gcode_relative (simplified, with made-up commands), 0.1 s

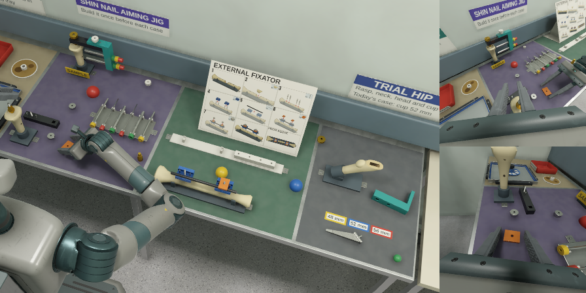R 565 170 19, 18 74 -65, 97 -24 0, 63. L 586 353 233, 68 -36 -64, -47 -88 0, 25. Base. Camera -305 -627 1635, 54 12 -83, 29 -95 6

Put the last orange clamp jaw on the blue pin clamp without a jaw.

T1 G91 G1 X0.3 Y-0.2 Z-0.5 A0.0 B0.0 C0.0 S23.3
